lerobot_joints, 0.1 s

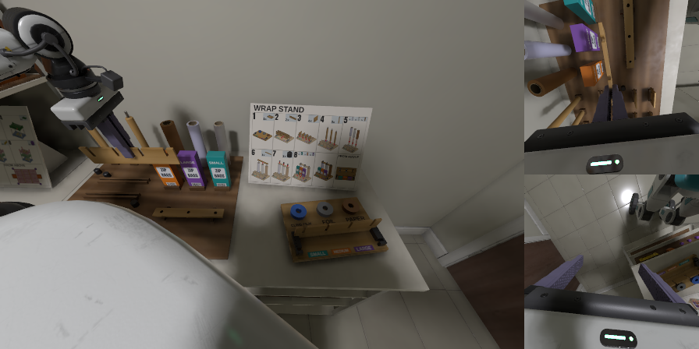R joints -1 116 21 111 -58 97 -152, 340 -390 312, 0 0 -100, 0 100 0, 128. L joints 76 114 -61 112 -82 99 -56, 252 565 229, 7 7 -100, -82 -56 -9, 5. Torso joints 355. Base. Head 34 45. Camera 137 45 526, 59 39 -71, 56 -83 0
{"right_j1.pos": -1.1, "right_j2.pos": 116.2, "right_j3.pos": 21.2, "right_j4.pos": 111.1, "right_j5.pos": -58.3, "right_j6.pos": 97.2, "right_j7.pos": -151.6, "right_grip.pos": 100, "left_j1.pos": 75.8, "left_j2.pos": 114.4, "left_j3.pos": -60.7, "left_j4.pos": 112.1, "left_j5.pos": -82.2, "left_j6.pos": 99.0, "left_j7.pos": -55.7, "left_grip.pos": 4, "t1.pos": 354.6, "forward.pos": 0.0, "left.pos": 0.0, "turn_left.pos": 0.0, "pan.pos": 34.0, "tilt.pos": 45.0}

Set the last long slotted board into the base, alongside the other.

{"right_j1.pos": -1.1, "right_j2.pos": 116.2, "right_j3.pos": 21.1, "right_j4.pos": 111.1, "right_j5.pos": -58.3, "right_j6.pos": 97.2, "right_j7.pos": -151.6, "right_grip.pos": 100, "left_j1.pos": 74.7, "left_j2.pos": 111.4, "left_j3.pos": -59.0, "left_j4.pos": 120.5, "left_j5.pos": -81.5, "left_j6.pos": 97.6, "left_j7.pos": -43.9, "left_grip.pos": 0, "t1.pos": 354.6, "forward.pos": -0.1, "left.pos": 0.0, "turn_left.pos": 0.0, "pan.pos": 33.9, "tilt.pos": 45.0}
